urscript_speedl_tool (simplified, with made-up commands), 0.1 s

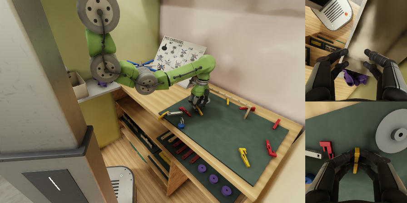R 252 525 663, 0 100 0, 89 0 46, 11, tips 18 -11 147, 18 17 147, -18 11 146, -18 -14 147. L -521 402 769, 5 99 10, -87 0 48, 38, tips 18 27 147, 18 -27 147, -18 -27 147, -18 27 147. Base. Camera 558, 0 60 80, 100 0 0

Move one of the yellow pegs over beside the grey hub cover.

right: speedl(in_tool([0.000, 0.000, 0.000, 0.00, 0.00, 0.00]), a=5)
right: rq_move(214)
right: set_thumb([0.000, -0.044, 0.000])
right: set_index([0.000, 0.025, -0.001])
right: set_middle([0.000, 0.034, 0.000])
right: set_ring([0.000, -0.034, -0.001])
left: speedl(in_tool([0.000, 0.000, 0.000, 0.00, 0.00, 0.00]), a=5)
left: rq_move(179)
left: set_thumb([0.000, 0.000, 0.000])
left: set_index([0.000, 0.000, 0.000])
left: set_middle([0.000, 0.000, 0.000])
left: set_ring([0.000, 0.000, 0.000])
set_base([0.000, 0.000, 0.00])
